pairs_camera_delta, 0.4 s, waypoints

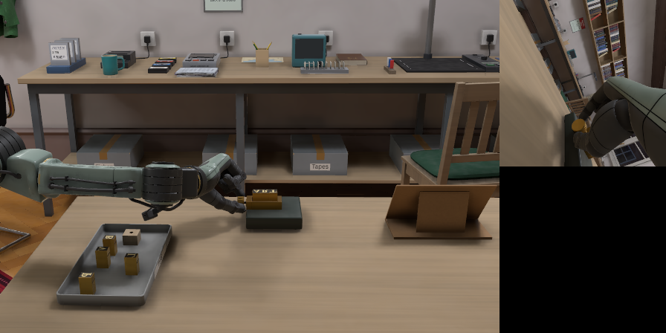R -25 74 1298, 63 54 55, 2 -73 68, 11, tips 16 36 147, 20 79 150, 8 54 75, -13 52 67. Base. Camera 550, -1 -94 -33

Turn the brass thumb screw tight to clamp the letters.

position x=+2 y=+0 z=+4 rotation rx=-17.4 ry=-0.5 rz=+0.6 grip=+4 thumb thumb_x=+1 thumb_y=-2 thumb_z=+0 index index_x=+0 index_y=+3 index_z=+0 middle middle_x=+0 middle_y=-1 middle_z=+1 ring ring_x=+0 ring_y=-1 ring_z=+0 | base forward=+0 left=+0 turn_left=+0.0
